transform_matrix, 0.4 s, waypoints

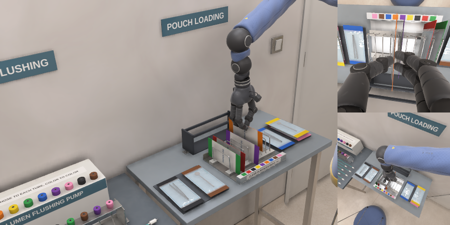R 587 -230 169, -4 -10 -99, 30 95 -11, 0, tips 0 -11 176, 15 10 178, -15 10 178. Base. Camera 20 936 859, 58 -69 -44, -79 -61 -6
matrix: -0.952 0.302 -0.040 0.587 0.305 0.947 -0.103 -0.230 0.007 -0.110 -0.994 0.169; gripper: 0.000; thumb: 0.000 -0.011 0.176; index: 0.015 0.010 0.178; middle: -0.015 0.010 0.178
base: 0.000 0.000 0.000

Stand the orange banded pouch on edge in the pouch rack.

matrix: -0.953 0.302 -0.039 0.585 0.304 0.947 -0.102 -0.236 0.006 -0.109 -0.994 0.139; thumb: 0.000 -0.005 0.174; index: 0.015 0.006 0.176; middle: -0.015 0.006 0.177
